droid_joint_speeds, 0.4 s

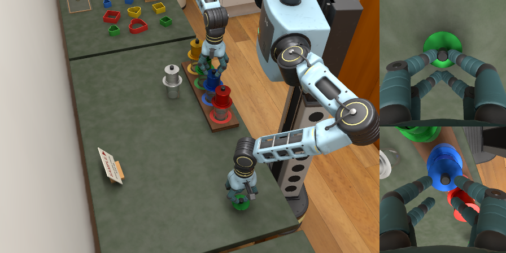R joints 100 23 -97 128 -84 82 119, 285 -14 185, 0 0 -100, -97 25 0, 29, tips 18 -22 130, 19 23 131, -19 20 131, -19 -20 131. L joints 64 116 -101 130 -105 57 29, 231 444 44, 0 0 -100, 98 18 0, 10, tips 19 13 130, 19 -14 130, -19 -7 130, -19 4 130. Torso joints 714. Base. Camera 424 1113 1128, -3 -67 -74, -100 5 0

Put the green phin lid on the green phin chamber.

[0.05, 0.45, 0.04, 0.05, 0.08, 0.10, -0.40, 0.76, 0.000, 0.000, 0.000, 0.000, 0.000, 0.000, 0.000, 0.000, 0.000, 0.000, 0.000, 0.000, 0.10, -0.57, 0.33, 0.26, -0.01, 0.50, 0.80, 1.00, 0.000, 0.000, 0.000, 0.000, 0.000, 0.000, 0.000, 0.000, 0.000, 0.000, 0.000, 0.000, 0.000, 0.000, 0.000, 0.000]
